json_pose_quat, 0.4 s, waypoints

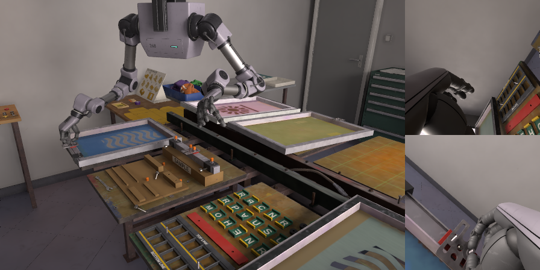R 376 -406 39, -1 1 -100, 92 -40 -1, 0, tips 15 35 108, 22 56 109, 5 43 72, -11 40 64, -27 38 58. L 427 413 282, 42 53 -74, -90 36 -26, 96, tips 15 12 123, 26 -105 124, 5 -106 125, -16 -106 122, -40 -102 103. Base. Camera 1434 855 668, -84 -40 -36, -43 90 0
{"right": {"position": [0.376, -0.406, 0.039], "rotation": [0.006, -0.837, -0.547, 0.001], "gripper": 0.000, "thumb": [0.015, 0.035, 0.108], "index": [0.022, 0.056, 0.109], "middle": [0.005, 0.043, 0.072], "ring": [-0.011, 0.040, 0.064], "little": [-0.027, 0.038, 0.058]}, "left": {"position": [0.427, 0.413, 0.282], "rotation": [0.351, -0.558, 0.746, 0.091], "gripper": 0.096, "thumb": [0.015, 0.012, 0.123], "index": [0.026, -0.105, 0.124], "middle": [0.005, -0.106, 0.125], "ring": [-0.016, -0.106, 0.122], "little": [-0.040, -0.102, 0.103]}, "base": [0.000, 0.000, 0.000]}

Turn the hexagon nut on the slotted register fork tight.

{"right": {"position": [0.373, -0.405, 0.038], "rotation": [0.006, -0.995, -0.098, 0.004], "thumb": [0.017, 0.043, 0.105], "index": [0.022, 0.049, 0.105], "middle": [0.005, 0.043, 0.067], "ring": [-0.011, 0.040, 0.060], "little": [-0.027, 0.038, 0.055]}}
